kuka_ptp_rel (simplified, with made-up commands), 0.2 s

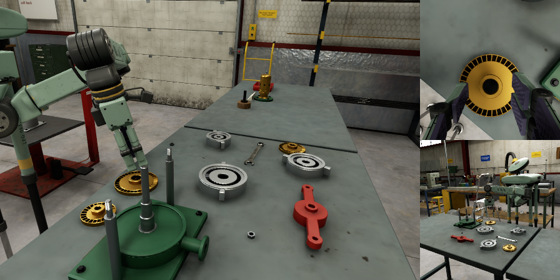R joints -47 112 73 106 -101 -102 80, 708 -47 77, 21 16 -97, 62 -78 0, 51. Torso joints 582. Base. Camera 1031 -546 359, -25 89 -38, 96 29 4

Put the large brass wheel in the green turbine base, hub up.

PTP_REL {A1 -0.02, A2 -0.03, A3 -0.03, A4 0.19, A5 -0.02, A6 0.01, A7 -0.17}
